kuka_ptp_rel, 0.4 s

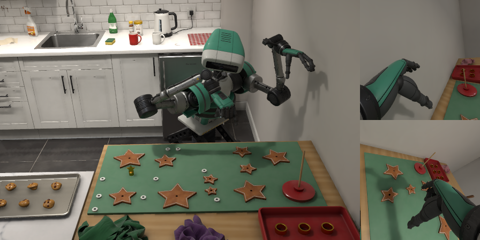R joints 46 102 12 128 104 -88 40, 385 -304 215, 0 0 -100, 100 0 0, 72, tips 15 -12 123, 15 105 124, 6 44 77, -10 39 70, -21 38 62. L joints 94 -9 -16 102 10 -108 37, 546 4 391, 51 -38 -77, -84 -6 -53, 96, tips 15 12 123, 21 -106 124, 4 -106 125, -12 -107 122, -28 -104 102. Torso joints 167. Base. Camera 1372 -1542 1093, -63 60 -49, 70 71 -3

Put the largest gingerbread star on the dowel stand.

R: GRIP(69.7)
R: SET_thumb({thumb_x 0.2, thumb_y 1.7, thumb_z 0.9})
R: SET_index({index_x 0.1, index_y -2.3, index_z 0.5})
R: SET_ring({ring_x -0.1, ring_y 1.2, ring_z -3.2})
R: SET_little({little_x 0.6, little_y 0.7, little_z -2.5})
